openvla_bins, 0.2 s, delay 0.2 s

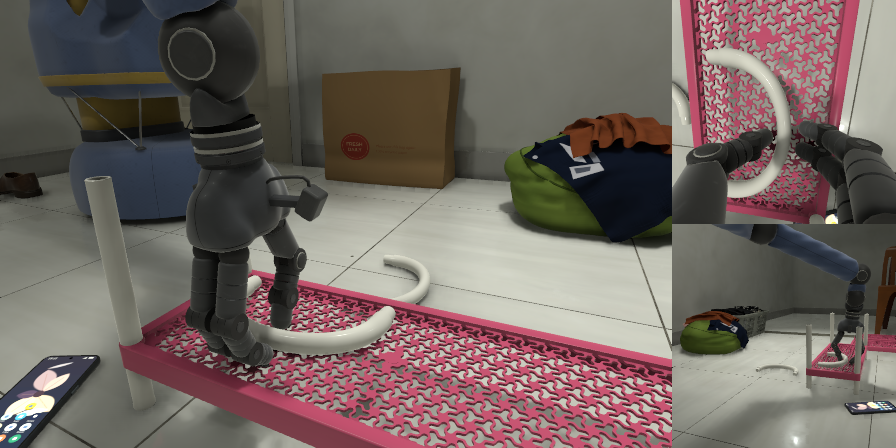R -73 106 436, 10 92 39, -46 39 -80, 31, tips 0 -26 177, 15 28 178, -15 26 177. Camera 340, -3 -95 -31

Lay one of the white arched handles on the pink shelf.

135 110 134 128 123 125 106 128 121 128 128 136 128 128 139 128
